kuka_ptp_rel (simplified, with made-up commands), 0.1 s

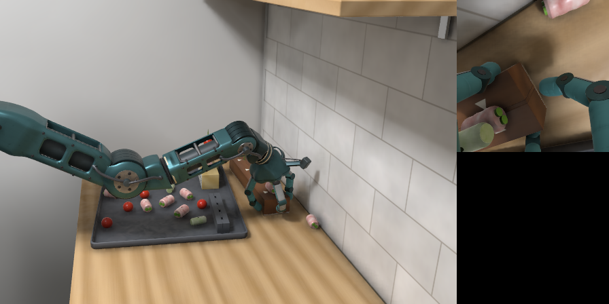R joints -2 52 58 24 -60 147, 745 73 30, 26 7 -96, -82 -51 -26, 58, tips 0 -47 152, 14 8 146, -42 24 152. Torso joints 585. Base. Camera 356 -980 587, 22 91 -35, 97 -24 1

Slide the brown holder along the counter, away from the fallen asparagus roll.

PTP_REL {A1 -0.16, A2 0.05, A3 -0.11, A4 -0.13, A5 0.12, A6 0.13}
GRIP(42.7)
